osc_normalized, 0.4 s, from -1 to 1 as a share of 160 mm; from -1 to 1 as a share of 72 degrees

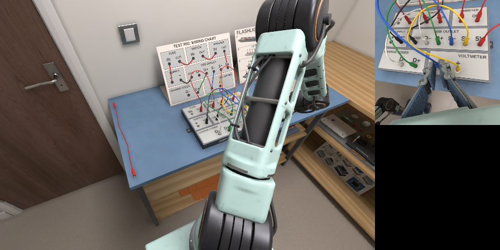R 395 -376 97, 58 23 -78, 34 -94 -2, 10. Base. Camera -8 103 683, 61 -27 -75, -41 -91 0

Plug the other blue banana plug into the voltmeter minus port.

[0.001, 0.002, -0.100, 0.004, 0.006, -0.001, 1.00, 0.000, 0.000, 0.000]
